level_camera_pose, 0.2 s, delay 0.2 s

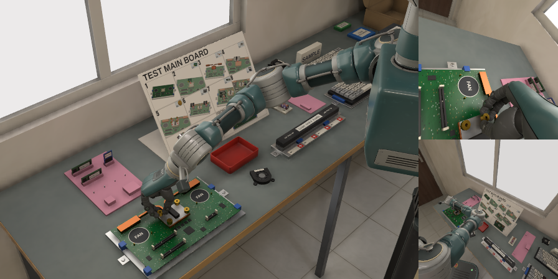R -130 952 886, 8 100 -1, -100 8 3, 5, tips 13 37 123, 24 57 125, 5 55 124, -10 41 58, -21 41 53. Base. Camera 1802, 0 63 78, 100 0 0
R468738471508600499400508503005t500500500i500500500m500500500r500500500l500500500 B500500500

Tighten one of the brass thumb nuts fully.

R467738472505600493440508580000t504517494i498492497m500493496r500500499l500501499
